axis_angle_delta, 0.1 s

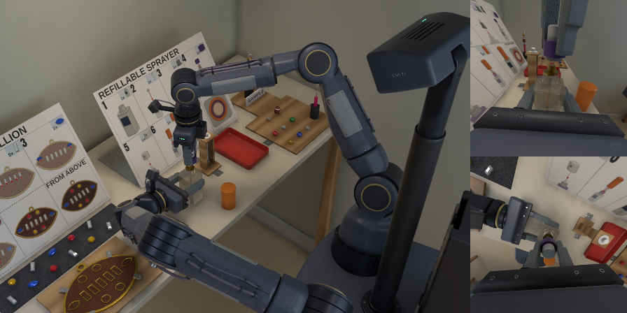R 545 -117 158, -1 0 -100, 27 -96 0, 31. L 546 -122 70, -22 -97 -14, -97 22 0, 49. Base. Camera -91 856 1214, 34 -66 -67, -89 -46 0

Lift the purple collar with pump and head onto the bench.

right position: -1.6 -1.1 0.9; rotation: 0.00 0.01 -1.00 9.0; gripper: 0.1
left position: 0.0 0.0 0.0; gripper: 4.0
base: 0.0 0.0 0.0
